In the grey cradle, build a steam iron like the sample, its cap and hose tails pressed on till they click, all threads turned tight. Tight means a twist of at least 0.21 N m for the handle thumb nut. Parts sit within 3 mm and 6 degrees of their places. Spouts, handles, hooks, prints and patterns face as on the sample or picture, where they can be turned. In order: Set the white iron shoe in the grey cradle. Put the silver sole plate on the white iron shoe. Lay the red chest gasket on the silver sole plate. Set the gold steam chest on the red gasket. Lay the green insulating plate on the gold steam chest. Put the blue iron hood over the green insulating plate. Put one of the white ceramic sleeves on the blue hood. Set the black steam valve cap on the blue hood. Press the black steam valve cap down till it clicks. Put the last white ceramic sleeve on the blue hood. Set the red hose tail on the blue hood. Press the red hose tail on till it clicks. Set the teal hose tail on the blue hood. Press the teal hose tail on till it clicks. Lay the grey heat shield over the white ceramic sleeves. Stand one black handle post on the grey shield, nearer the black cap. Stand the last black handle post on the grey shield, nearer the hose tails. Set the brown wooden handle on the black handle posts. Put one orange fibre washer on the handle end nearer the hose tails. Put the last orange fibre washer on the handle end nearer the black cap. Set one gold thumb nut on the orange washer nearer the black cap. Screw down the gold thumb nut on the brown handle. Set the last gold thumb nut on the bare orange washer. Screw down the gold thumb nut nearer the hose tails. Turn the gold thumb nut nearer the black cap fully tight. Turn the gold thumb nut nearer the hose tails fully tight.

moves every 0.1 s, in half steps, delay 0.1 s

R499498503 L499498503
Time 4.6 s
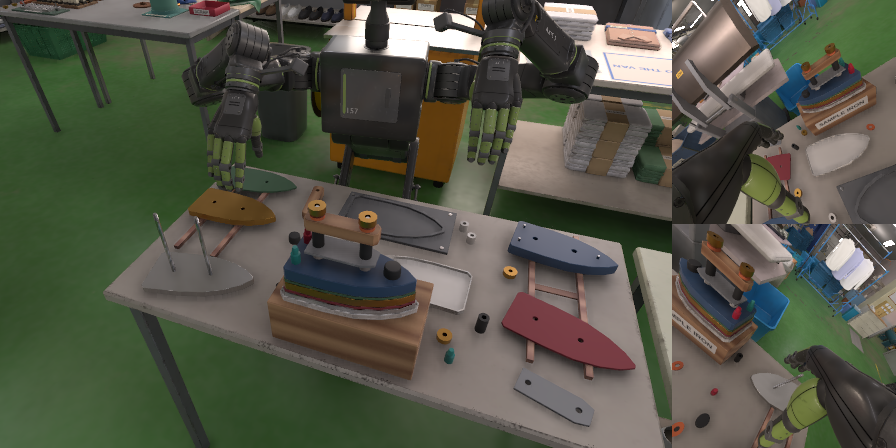C540 R456610423500600500477500403096t515488623i521606624m504606625r487607622l472604602e420600499 L559594420500600500523500597096t515512623i521394624m504394625r487393622l472396602e622587475

B500505498
B501516492
B502531483
B503543477
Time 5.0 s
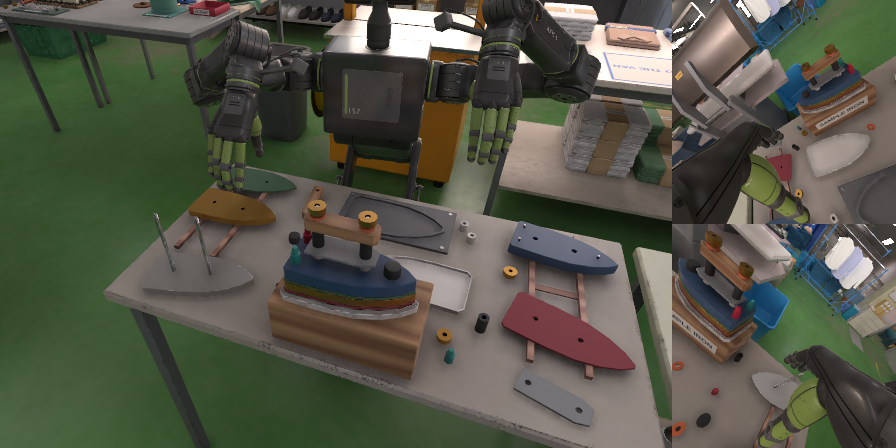C540 R456610424501600500476500403096t515488623i521606624m504606625r487607622l472604602e423600500 L560594419500600500525500597096t515512623i521394624m504394625r487393622l472396602e624587473

B503550474
B503551474
B503545476
B503534481
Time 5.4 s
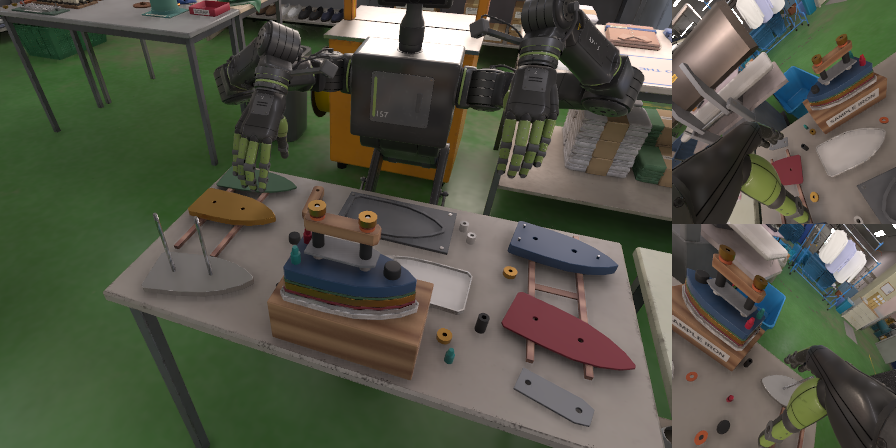C540 R469610422500600500468500405096t515488623i521606624m504606625r487607622l472604602e438600501 L572594410499600501532500595096t515512623i521394624m504394625r487393622l472396602e637587460

B502519489
hold
hold
hold
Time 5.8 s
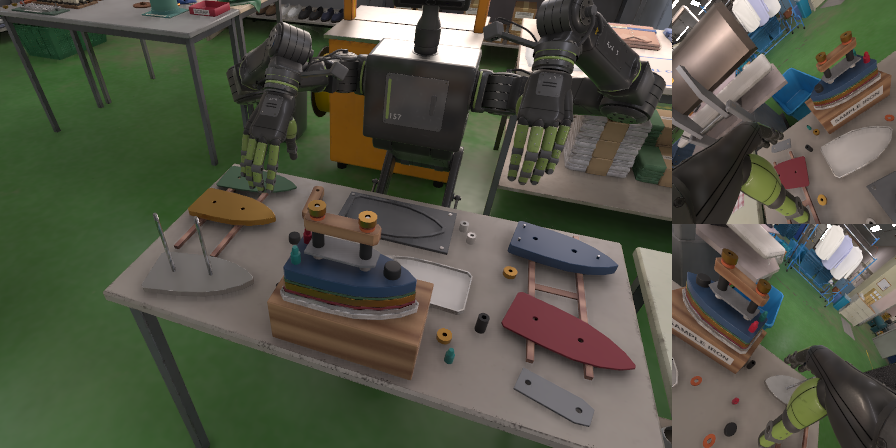C540 R471610422500600500466500406096t515488623i521606624m504606625r487607622l472604602e445601502 L573594407500600501535500594096t515512623i521394624m504394625r487393622l472396602e642587453

hold
hold
hold
hold
